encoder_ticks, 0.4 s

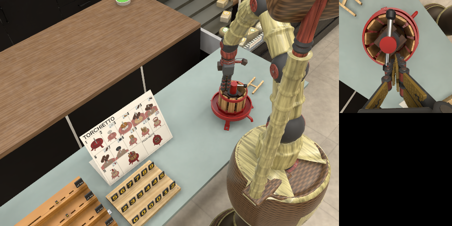R joints 23 17 28 105 -1 29 -74, 491 -199 220, -1 -1 -100, -78 62 0, 0. Torso joints 418. Base. Camera -272 726 1415, 52 -38 -76, -64 -77 -5
2314,2245,2372,3239,2041,2383,1203,0,418,0,0,2048

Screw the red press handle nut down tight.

2316,2243,2372,3242,2047,2377,1195,0,418,0,0,2048
